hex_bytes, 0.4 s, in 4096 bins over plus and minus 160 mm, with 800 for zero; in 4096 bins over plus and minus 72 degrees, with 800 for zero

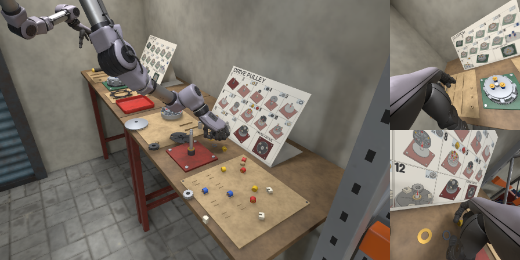R 89 571 898, 0 100 1, 95 1 -32, 15, tips 15 25 108, 23 68 110, 5 43 74, -11 40 66, -27 38 59. L -672 334 1645, 0 100 0, -46 0 -89, 96, tips 15 12 123, 26 -105 124, 5 -106 125, -16 -106 122, -40 -102 103. Base. Camera 594, 0 50 87, 100 0 0

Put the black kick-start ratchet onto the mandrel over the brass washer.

80380A75F800800800C718027BD8068038467FA800800800800800800800800800800800800800800800000800800800800800800800800800800800800800800800800800800
